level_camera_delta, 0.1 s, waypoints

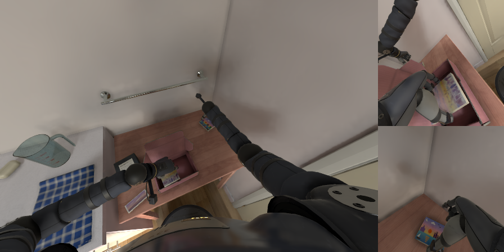R 139 648 611, -20 95 24, 78 0 63, 70, tips 15 -12 123, 15 104 124, 7 44 74, -10 40 66, -22 39 60. L -106 652 210, -8 99 15, -87 0 -50, 55, tips 14 1 124, 16 -93 126, 6 -45 63, -10 -43 56, -22 -41 51. Base. Head -10 52. Camera 761, 0 79 62, 100 0 0

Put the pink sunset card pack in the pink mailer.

R500500499499499500499t500501500i500501499m500500499r500501499l500500500 L521517531501498500485t500486501i500515501m500500501r501501500l500500500 B500500500
